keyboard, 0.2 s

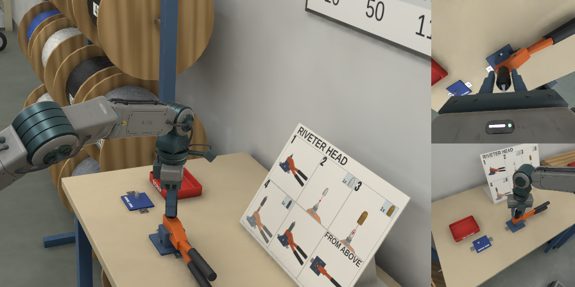R -62 750 1333, 0 100 0, -3 0 -100, 37. Camera 1703, 2 40 92, 100 -6 0

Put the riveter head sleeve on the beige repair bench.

> e6
